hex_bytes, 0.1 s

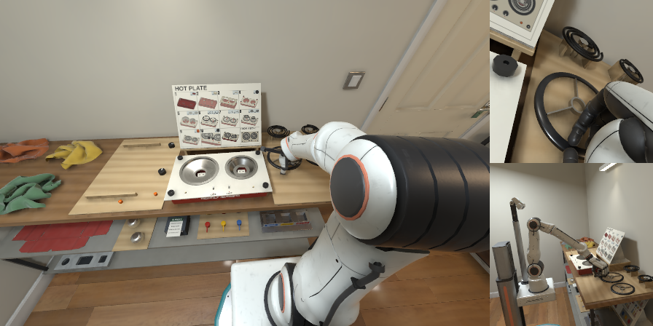R 197 614 568, 0 100 0, 33 0 95, 0, tips 24 52 154, 26 78 155, 9 62 98, -14 57 87, -29 57 79. Base. Head -5 45. Camera 621, 0 71 71, 100 0 0

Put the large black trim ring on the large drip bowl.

7EC7D7723800800800FFF8008008008008008008018017E28068077EE7F880A7E7800800800800800
